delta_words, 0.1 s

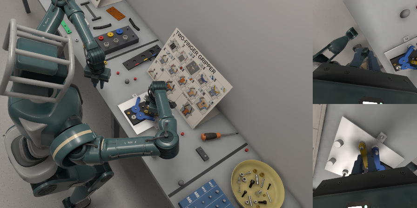R 132 1160 687, 0 100 0, -19 0 -98, 15. L -139 1089 776, 0 100 1, 98 0 -19, 22. Base. Camera 1995, 11 84 53, 99 -13 0

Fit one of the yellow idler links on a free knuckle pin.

R down 1 tipaway 0 open 15 L right 0 B500500500
